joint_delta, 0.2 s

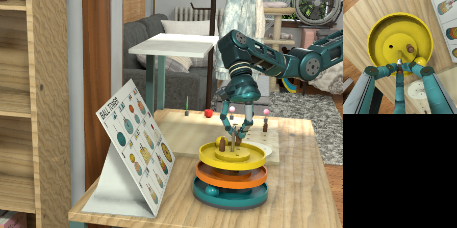R joints -38 62 51 41 -103 110, 495 410 177, -1 -1 -100, 51 -86 0, 11, tips 0 -14 152, 12 7 152, -12 7 152. Torso joints 615. Base. Camera 431 1729 585, 18 -95 -27, -98 -20 3

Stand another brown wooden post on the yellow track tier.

R500497505501501497489t500508496i490494494m511493494 B500500500
